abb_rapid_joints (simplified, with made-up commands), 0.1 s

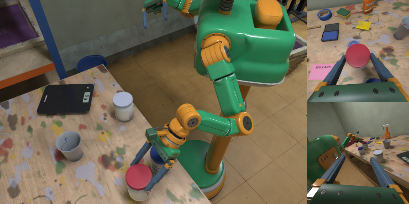R joints 33 46 -10 101 -46 90 -31, 303 -78 272, -20 97 -14, 89 12 -44, 80. L joints -37 37 70 125 -133 85 18, 246 510 122, 48 45 -75, 67 -75 -2, 75. Torso joints 846. Camera 160 806 791, 11 -65 -75, -99 -17 0
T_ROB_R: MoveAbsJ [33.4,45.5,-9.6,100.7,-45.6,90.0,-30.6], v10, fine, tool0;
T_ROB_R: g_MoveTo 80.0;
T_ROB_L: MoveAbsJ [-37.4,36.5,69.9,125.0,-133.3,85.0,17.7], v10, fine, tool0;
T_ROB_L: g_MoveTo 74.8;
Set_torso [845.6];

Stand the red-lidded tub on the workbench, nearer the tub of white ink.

T_ROB_R: MoveAbsJ [33.3,45.5,-9.6,100.7,-45.6,90.0,-30.6], v10, fine, tool0;
T_ROB_L: MoveAbsJ [-37.3,37.0,70.5,125.2,-133.0,85.6,17.9], v50, fine, tool0;
T_ROB_L: g_MoveTo 65.0;
